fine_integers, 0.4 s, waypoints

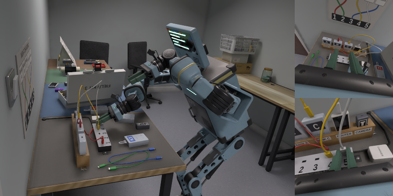R 733 58 55, 88 0 -48, 1 -100 1, 15. L 608 185 320, 87 1 -50, 1 -100 0, 30. Base. Camera 917 1169 630, -35 -87 -35, -94 34 9
73268,5819,5500,27002,214,15926,1486,60818,18529,32028,-27166,-157,-15743,3042,0,0,0

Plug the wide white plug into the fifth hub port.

73163,5808,3906,27105,234,15741,0,60868,18572,31990,-27172,-158,-15733,3042,2,4,1
